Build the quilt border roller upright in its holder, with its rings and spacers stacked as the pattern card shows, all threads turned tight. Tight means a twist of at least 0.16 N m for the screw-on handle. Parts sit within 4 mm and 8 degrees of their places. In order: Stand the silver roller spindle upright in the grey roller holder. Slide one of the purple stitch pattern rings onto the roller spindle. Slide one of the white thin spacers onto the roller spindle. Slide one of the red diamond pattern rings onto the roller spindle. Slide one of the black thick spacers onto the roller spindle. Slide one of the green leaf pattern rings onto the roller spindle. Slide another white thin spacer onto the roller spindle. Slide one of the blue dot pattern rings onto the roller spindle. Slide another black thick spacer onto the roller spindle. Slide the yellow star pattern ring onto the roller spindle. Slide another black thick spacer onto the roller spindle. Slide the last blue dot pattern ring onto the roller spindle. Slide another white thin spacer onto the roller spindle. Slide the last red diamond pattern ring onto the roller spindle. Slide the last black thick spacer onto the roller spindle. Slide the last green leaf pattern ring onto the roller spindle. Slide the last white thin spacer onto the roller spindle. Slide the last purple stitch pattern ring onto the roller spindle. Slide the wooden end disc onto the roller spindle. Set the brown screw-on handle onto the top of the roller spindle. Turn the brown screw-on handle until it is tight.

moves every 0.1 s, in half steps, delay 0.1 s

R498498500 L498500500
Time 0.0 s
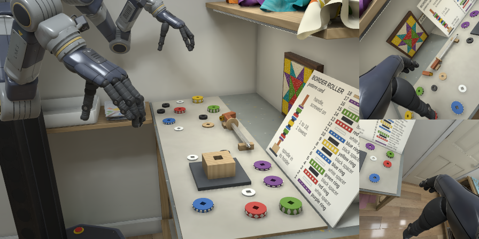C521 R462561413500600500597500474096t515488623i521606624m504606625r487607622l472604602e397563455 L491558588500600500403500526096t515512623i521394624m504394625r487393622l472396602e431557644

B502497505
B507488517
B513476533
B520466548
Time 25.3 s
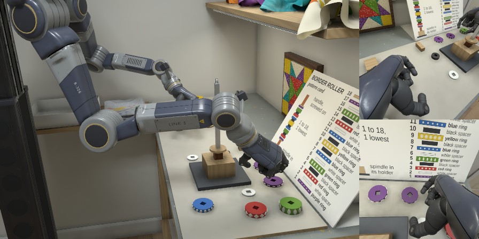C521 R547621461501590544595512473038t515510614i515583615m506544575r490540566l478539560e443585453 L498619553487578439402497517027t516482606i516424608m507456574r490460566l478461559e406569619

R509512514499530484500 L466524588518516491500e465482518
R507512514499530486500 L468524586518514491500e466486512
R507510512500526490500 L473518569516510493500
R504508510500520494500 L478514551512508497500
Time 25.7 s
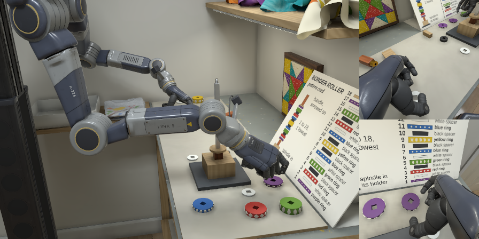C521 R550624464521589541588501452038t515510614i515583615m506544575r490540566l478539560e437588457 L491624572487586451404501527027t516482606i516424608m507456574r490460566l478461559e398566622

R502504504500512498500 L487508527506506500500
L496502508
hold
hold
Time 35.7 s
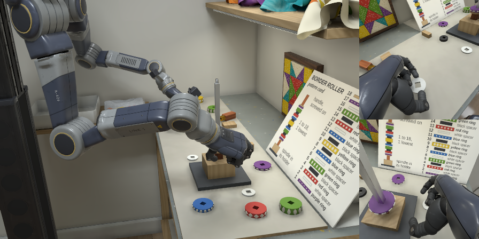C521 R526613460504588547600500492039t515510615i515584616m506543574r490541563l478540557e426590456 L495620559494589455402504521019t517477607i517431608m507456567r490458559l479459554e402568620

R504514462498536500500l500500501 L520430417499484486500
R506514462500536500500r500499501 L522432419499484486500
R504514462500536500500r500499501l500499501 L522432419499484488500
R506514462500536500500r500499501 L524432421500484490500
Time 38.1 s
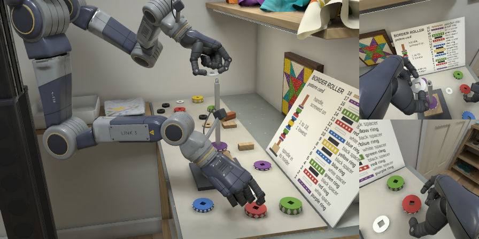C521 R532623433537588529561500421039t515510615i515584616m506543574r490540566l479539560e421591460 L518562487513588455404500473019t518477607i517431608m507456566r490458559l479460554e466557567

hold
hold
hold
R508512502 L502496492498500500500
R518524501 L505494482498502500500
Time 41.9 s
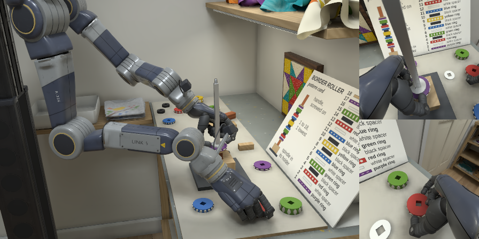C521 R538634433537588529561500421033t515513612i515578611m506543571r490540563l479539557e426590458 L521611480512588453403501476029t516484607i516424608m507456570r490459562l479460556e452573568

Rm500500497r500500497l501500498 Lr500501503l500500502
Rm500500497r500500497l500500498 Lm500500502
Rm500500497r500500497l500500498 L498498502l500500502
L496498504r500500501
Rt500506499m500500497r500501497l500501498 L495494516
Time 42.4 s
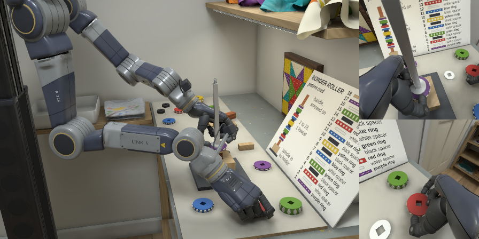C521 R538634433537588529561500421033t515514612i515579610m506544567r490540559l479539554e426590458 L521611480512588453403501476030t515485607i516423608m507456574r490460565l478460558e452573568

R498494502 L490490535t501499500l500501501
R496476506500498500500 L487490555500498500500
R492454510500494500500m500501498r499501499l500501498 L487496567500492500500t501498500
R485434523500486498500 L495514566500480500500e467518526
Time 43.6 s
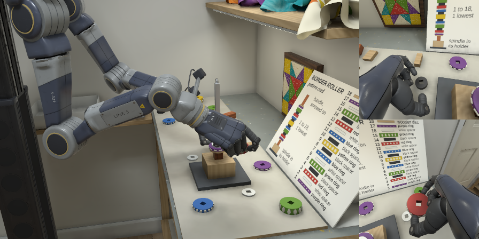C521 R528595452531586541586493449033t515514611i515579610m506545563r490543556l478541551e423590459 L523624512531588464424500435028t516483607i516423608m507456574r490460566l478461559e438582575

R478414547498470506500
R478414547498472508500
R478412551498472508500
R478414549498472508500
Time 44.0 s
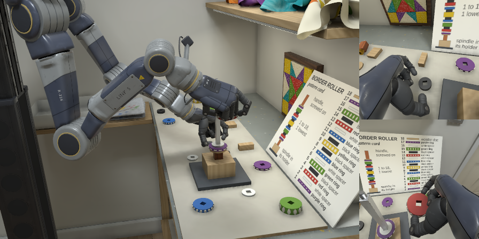C521 R524578461520587545594495466033t515514611i515579610m506545563r490543556l478541551e431588453 L523625513532588465426500433028t516483607i516423608m507456574r490460566l478461559e438582574

R480422547498474508500
R484436539500480504500
R487454529500486502500
R493476516500492502500
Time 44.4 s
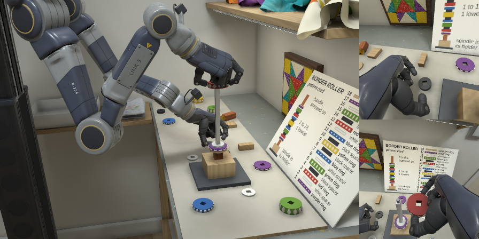C521 R519562470508588546599499484033t515514611i515579610m506545563r490543556l478541551e447583448 L523625513532588465426500433028t516483607i516423608m507456574r490460566l478461559e438582574

R496490506
R498498502
hold
R498500502502500500500 L500502500
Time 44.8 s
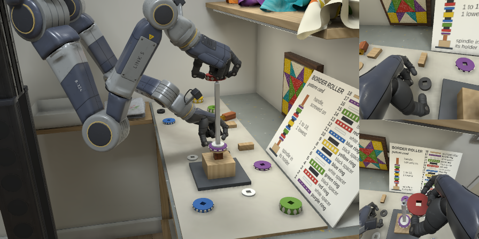C521 R519559472506588546599500487033t515514611i515579610m506545563r490543556l478541551e450581447 L523625513532588465426500433028t516483607i516423608m507456574r490460566l478461559e438582574

R501500514504498500500 L510512500
R503500526504496502500 L520522499
R504500536504496502500 L524530499
R504500538504496502500 L520532497
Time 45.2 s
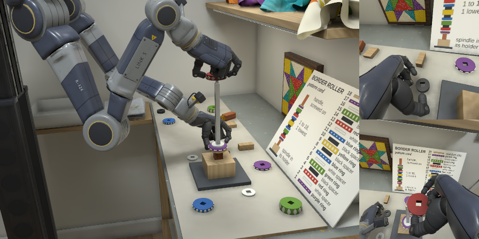C521 R520560477504587549599502489033t515514611i515579610m506545563r490543556l478541551e451581448 L527629512531588465426500433028t516483607i516423608m507456574r490460566l478461559e441580573

R501504528504496500500 L512528499
R499506516 L502524500
R498512508502500500500 L498514500
R498518504
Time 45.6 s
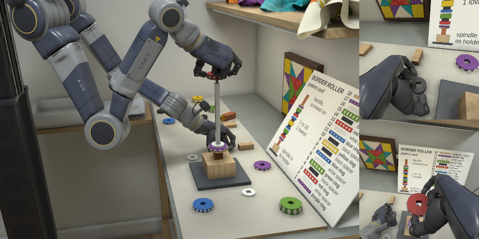C521 R520562481503586551600502491033t515514611i515579610m506545563r490543556l478541551e450582449 L529635512532588465426500433028t516483607i516423608m507456574r490460566l478461559e442580571

R498518502 L498500502
R498518500
R498530500
R496548500
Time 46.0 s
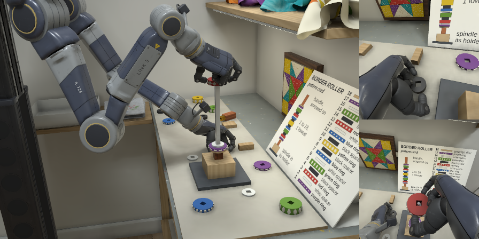C521 R520567481503586551600502491033t515514611i515579610m506545563r490543556l478541551e445584451 L529635512532588465426500433028t516483607i516423608m507456574r490460566l478461559e442580571

R496568500
R498582502
R498588502
R498588500
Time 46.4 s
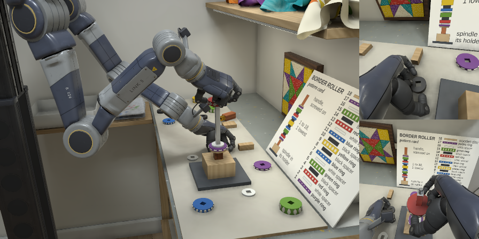C521 R520584481502586551600502491033t515514611i515579610m506545563r490543556l478541551e432589455 L529635512532588465426500433028t516483607i516423608m507456574r490460566l478461559e442580571

R498588500t501506499i500495500
R496586500
R496574500
R498560502
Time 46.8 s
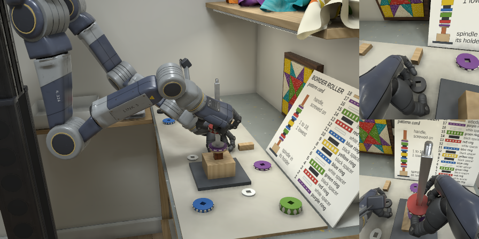C521 R520602481502586551600502491033t515514611i515579611m506545563r490543556l478541551e421590459 L529635512531588465426500433028t516483607i516423608m507456574r490460566l478461559e442580571

R498540502
R498522500
R498508500
hold
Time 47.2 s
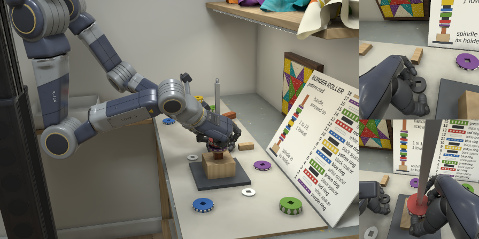C521 R520609481503586551600502491033t515514611i515579611m506545563r490543556l478541551e419590460 L529635512531588465426500433028t516483607i516423608m507456574r490460566l478461559e442580571

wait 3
L498498500
hold
hold
Rt500503500i500497500 L500498500t501494499i501505500
Rt500499500i500499500
Rt500499502i500501502 L498498500i501505500
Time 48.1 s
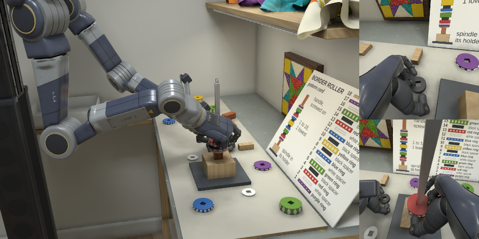C521 R520609481503586551600502491033t515514611i515580611m506545563r490543556l478541551e419590460 L529635512532588465426500433024t517480607i516426608m507456574r490460566l478461559e442580571

Rt500497505i500503505 Li500505500
Li500505500
Lt499503500i500501499l501500500
Rt500499500i500501501m500499505r500498504l500500503 Lt499499499i500502498m500500498r500499499l501500499
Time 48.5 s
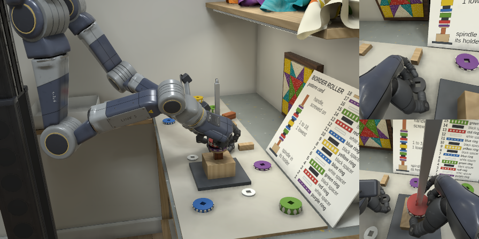C521 R520609481503586551600502491038t515510616i515583616m506545563r490543556l478541551e419590460 L529635512532588465426500433020t517478606i517431608m507456574r490460566l478461559e442580571

Rm500498507r500499504l500499503 Lt500496499i501503498m500500497r500500497l501500497
R498498500i500501500m500499509r500498507l501498506 Lm500500497
R498496500i500501500m500500506l500499504 Lt501495499i501505499m500500497r500500497l501500497
R498494492m500501504r500500503l500500503 Lm500500497r500500497
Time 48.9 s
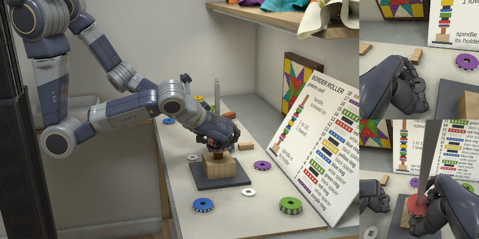C521 R520609481503586551600502491038t515510616i515583616m506543570r490541561l478540554e419590460 L529635512532588465426500433019t517477606i517431607m507456571r490460563l479461557e442580571

R497492476r500500502l500500502 Lt500495499i500506499m500500497r500500497l500500498
R494490456500498500500r500500502 L498486500m500500497r500500497l500500498
R491490438500494500500m500500501 L496464496500502500500m500500497r500500497l500500498e506496510
R487500431498486502500r500500501l501500501 L491438488500506500500e509494512
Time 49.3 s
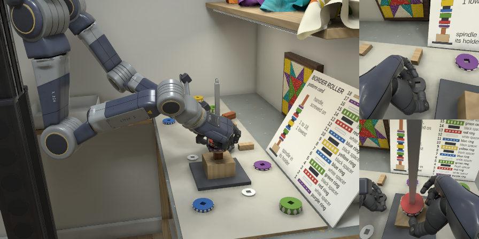C521 R519607475502586551600502492039t515510616i515584616m506544574r490540565l478539558e420590459 L529633512531588465426500433019t517477607i517431608m507456567r491460559l479461554e443579572

R483516437498474504500 L487416481500510500500i501506498m500500497r499499498l500499498e508494510
R481526445498466508500 L483406475500512500500e514490505
R480528447498466510500 L483402473500512500500e520486503
R480528447498466506500 L481400471500512500500m500499499r500499499l500499499e524484499
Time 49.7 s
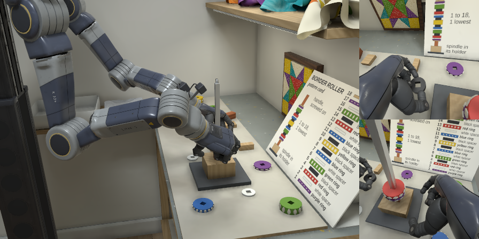C521 R515611461488586549599507512039t515510615i515584616m506544574r490541566l479539559e428589455 L526615507529588463421500438019t517477607i517431608m507456564r490460557l479460552e445577573

R479530445500464502500 L479400469500514500500e530480495
R477528445500464498500 L479400471500514500500e534476492
R478528447500466492500 L481400471500514500500r500498499l500499500e537472488
R478528449500468490500 L481402469500514500500e541466482
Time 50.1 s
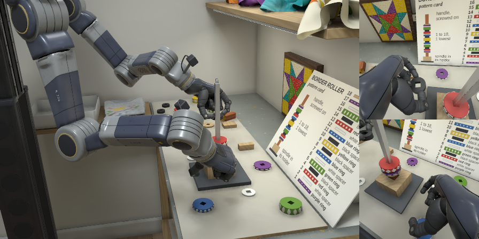C521 R511618449476586544592507538039t515510615i515584616m506544574r490541566l479539559e434587448 L522593500525588460416500446019t517477607i517431608m507455563r490459556l478459551e452573572

R480526451500468490500 L480402467500512500500e543460478
R482522459500472490500 L484404465500512500500e545456472
R484518467500478494500 L488406463500512500500e543452468
R489510480500486498500 L490420464500510500500e537454468
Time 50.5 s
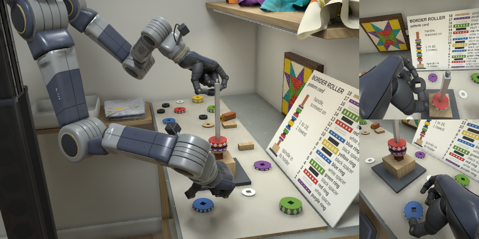C521 R507623439473588540583501555039t515510615i515584616m506544574r490541566l479539559e437585443 L519574493522588459411500454019t517477607i517431608m507455563r490457556l478458551e459566568

R496502492 L493438472498508500500
L495462482
L498484494500502500500
L498496502500502500500
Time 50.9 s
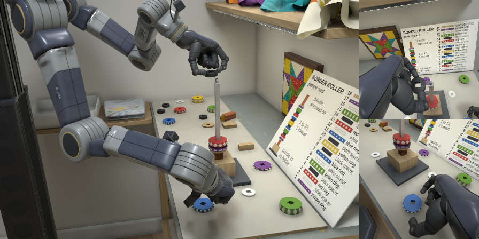C521 R506625436471588538580500560039t515510615i515584616m506544574r490541566l479539559e438584441 L517561487519588457409500459019t517477607i517431608m507455563r490457556l478458551e465558562

hold
hold
hold
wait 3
L502498494498500502500
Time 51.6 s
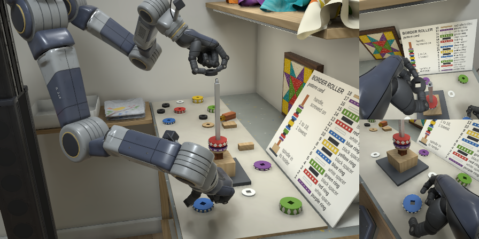C521 R506625436471588538580500560039t515510615i515584616m506544574r490541566l479539559e438584441 L517561487519588457408500460019t517477607i517431608m507455563r490457556l478458551e465558562

L507498484
L511498475498500502500
L511498473496500502500
L507502482
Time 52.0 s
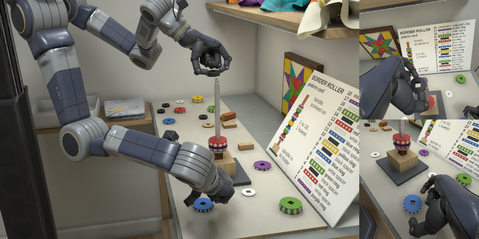C521 R506625436471588538580500560039t515510615i515584616m506544574r490541566l479539559e438584441 L520561482517588456408498460019t517477607i517431608m507455563r490457556l478458551e466556558

L504506490498502502500
L500512498
L498516502
L498518502
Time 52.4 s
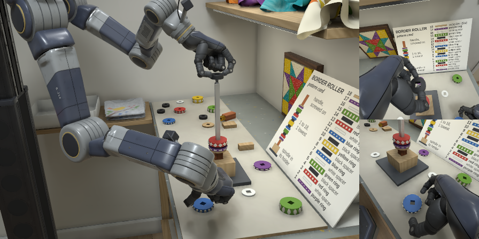C521 R506625436471588538580500560039t515510615i515584616m506544574r490541566l479539559e438584441 L521563480515588455408496461019t517477607i517431608m507455563r490457556l478458551e466557558

L498518502
L498530502
L498546502e488518511
L498562502e485524513
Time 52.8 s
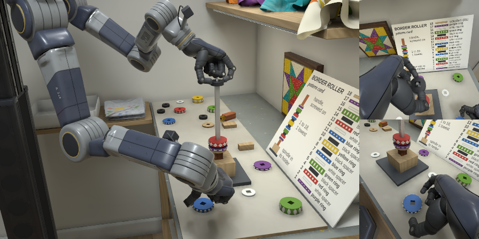C521 R506625436471588538580500560039t515510615i515584616m506544574r490541566l479539559e438584441 L521569480515588455408496461019t517477607i517431608m507455563r490457556l478458551e463560559

L496576502e477532513
L496582502e472534511
L498582502e474530511
L498582502e474528509
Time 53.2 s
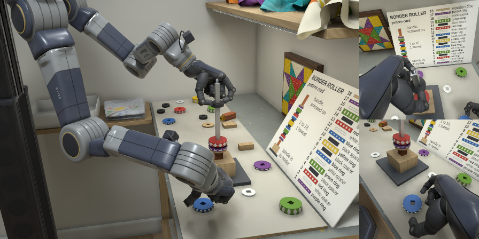C521 R506625436471588538580500560039t515510615i515584616m506544574r490541566l479539559e438584441 L521586480515588455408496461019t517477607i517431608m507455563r490457556l478458551e458567562

L498580502e476526505
L496568502e480520503
L496552502e486512503
L498536502
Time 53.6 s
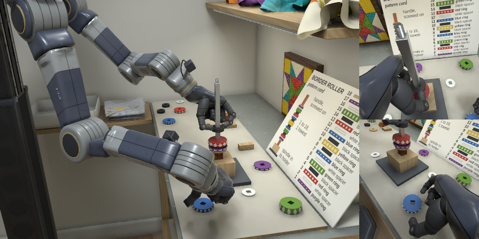C521 R506625436471588538580500560039t515510615i515584616m506544574r490541566l479539559e438584441 L521602480515588455408496461019t517477607i517431608m507455563r490457556l478458551e454571563

L498520502
L496508502
L498502502
L498500502
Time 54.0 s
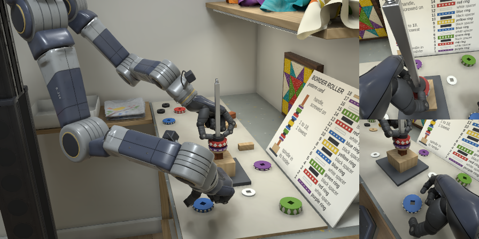C521 R506625436471588538580500560039t515510615i515584616m506544574r490541566l479539559e438584441 L521606480516588455408496461019t517477607i517431608m507455563r490457556l478458551e453572563

hold
Lt500496498i500504499
Lt500499500i500502500
L498498502t500501500i500499500
Lt500503500i500498500
Lt500504501i500497500
Lt499504500i500496500
Lt498509506i498488507m500501505r500502504l501502502
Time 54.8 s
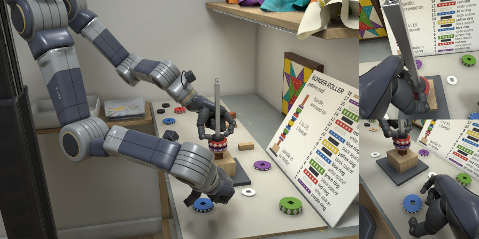C521 R506625436471588538580500560039t515510615i515584616m506544574r490541566l479539559e438584441 L521606480516588455408496461025t517481607i517427608m507455563r490457556l478458551e453572563

Lt498510508i499491507m500502507r500501504l500501503
Li499492506m500502507r500502507l501502505
Lt499503503m500500506l500501503
Lr500500504
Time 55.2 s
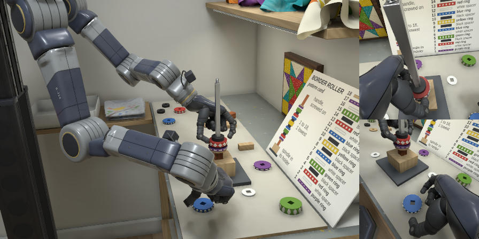C521 R506625436471588538580500560039t515510615i515584616m506544574r490541566l479539559e438584441 L521606480516588455408496461039t515491615i515417616m507457570r490459562l479460555e453572563

Lm500499503r500500502l500500502
L496496504r500500502
L491492518
L484490537500498500500r500500501l500500502
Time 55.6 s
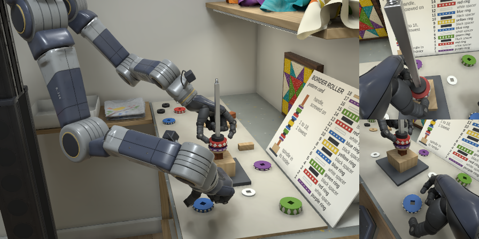C521 R506625436471588538580500560039t515510615i515584616m506544574r490541566l479539559e438584441 L520606482516588455408496461039t515490615i515416616m507456574r490460565l478460558e452573564

L479490563500496500500
L478492583500494500500
L489500599500488500500e452530552
L499510606502482498500e448526546
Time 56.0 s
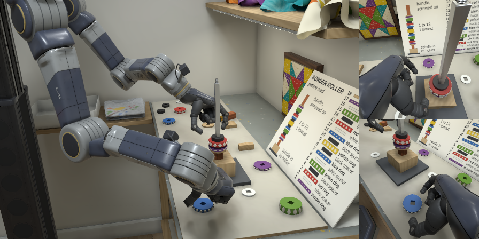C521 R506625436471588538580500560039t515510615i515584616m506544574r490541566l479539559e438584441 L517604498518588456410496456039t514490615i515416616m507456574r490460566l478460559e443579574

L503516610502480500500e442526539
L503518608500478500500t501500500e439524529
L503516610500478500500e439522523
L503516610502478500500
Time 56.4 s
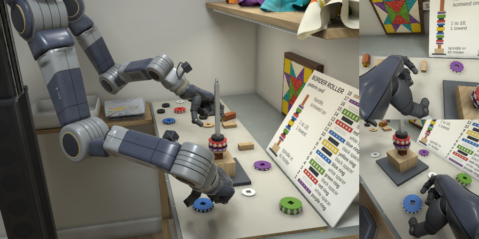C521 R506625436471588538580500560039t515510615i515584616m506544574r490541566l479539559e438584441 L518608522525588459419497442039t515490615i515416616m507456574r490460566l478460559e429584581

L503516610502480500500
L505516610502480498500
L505516610502478498500
L503516608502478500500e464506500
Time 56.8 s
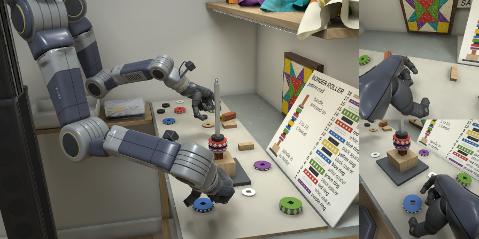C521 R506625436471588538580500560039t515510615i515584616m506544574r490541566l479539559e438584441 L520612546532588465429498430039t515490615i515416616m507456574r490460566l478460559e416588581

L503516610502478500500
L503516610502480500500
L503516610500480500500
L505516608500478500500
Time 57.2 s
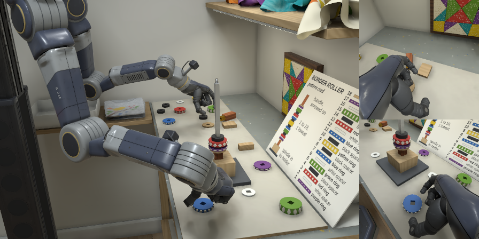C521 R506625436471588538580500560039t515510615i515584616m506544574r490541566l479539559e439584441 L521615570537588471440498420039t515490615i515416616m507456574r490460566l478460559e411589580

L505516608502478498500
L503514610502478498500e503496518
L503514610502478500500
L503516610502478500500
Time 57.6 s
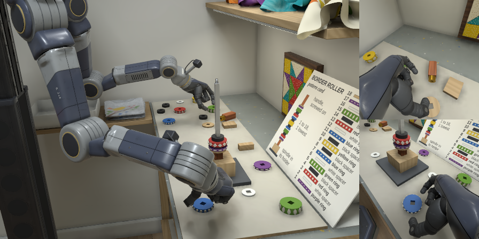C521 R506625436471588538580500560039t515510615i515584616m506544574r490541566l479539559e439584441 L523619594541588478454499411039t515490615i515416616m507456574r490460566l478460559e411588583

L505516606502480500500
L505514600502480498500
L502510582500484498500
L501506558500488500500
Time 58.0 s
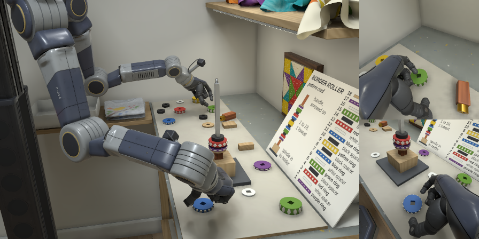C521 R506625436471588538580500560039t515510615i515584616m506544574r490541566l479539559e438584441 L524622616544588484467500406039t515490615i515416616m507456574r490460566l478460559e414587588

L499502532e507494518
Le502496510
hold
hold
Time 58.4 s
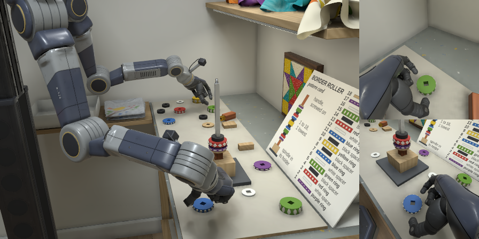C521 R506624436471588538580500560039t515510615i515584616m506544574r490541566l479539559e438584441 L524623620544588485470500405039t515490615i515416616m507456574r490460566l478460559e415586590

hold
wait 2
L498500498
hold
hold
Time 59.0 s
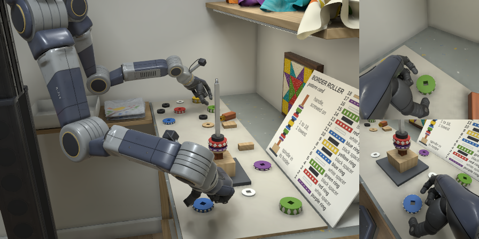C521 R506625436471588538580500560039t515510615i515584616m506544574r490541566l479539559e438584441 L524623619544588486470500405039t515490615i515416616m507456574r490460566l478460559e415586590

hold
L510510504
L520522507
L522530509
L518532509
